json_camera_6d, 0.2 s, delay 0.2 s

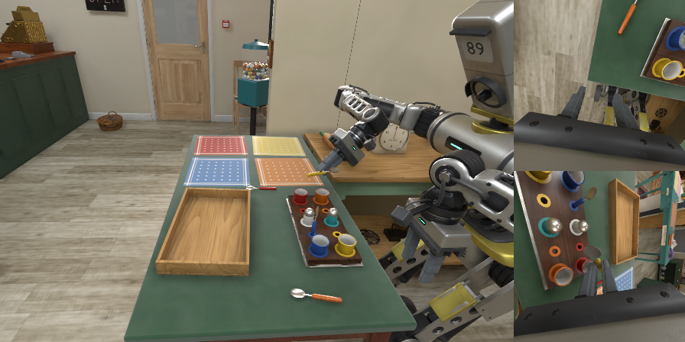R 201 -4 851, -71 69 13, -65 -57 -51, 10. L 315 184 550, -4 88 47, -8 -47 88, 50. Base. Camera 543, 4 -89 -46
{"right": {"position": [0.201, -0.004, 0.851], "rotation": [0.278, 0.443, -0.852, -0.648, -0.568, -0.507], "gripper": 0.010}, "left": {"position": [0.315, 0.184, 0.550], "rotation": [-0.996, 0.000, -0.087, -0.077, -0.467, 0.881], "gripper": 0.050}, "base": [0.000, 0.000, 0.000]}

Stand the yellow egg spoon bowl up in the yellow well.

{"right": {"position": [0.210, 0.008, 0.828], "rotation": [0.073, 0.250, -0.966, -0.698, -0.679, -0.228], "gripper": 0.006}, "left": {"position": [0.315, 0.184, 0.550], "rotation": [-0.996, 0.000, -0.087, -0.077, -0.467, 0.881], "gripper": 0.050}, "base": [0.000, 0.000, 0.000]}
